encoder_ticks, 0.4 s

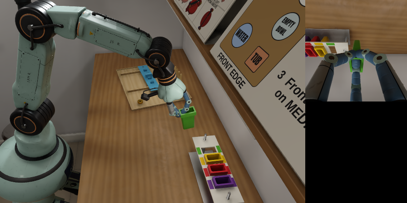R joints 14 4 95 9 54 -78, 494 -96 198, 30 1 -95, 46 87 16, 3, tips 0 -8 146, 6 3 146, -12 7 147. Torso joints 177. Base. Camera 319 -726 756, 10 78 -62, 99 -13 0
2208,2088,3131,2152,2662,1156,3,0,-8,146,6,3,146,-12,7,147,177,0,0,2048

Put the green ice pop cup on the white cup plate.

2319,2176,3023,2209,2683,1053,0,0,0,142,-3,-2,140,0,-2,140,177,0,0,2048
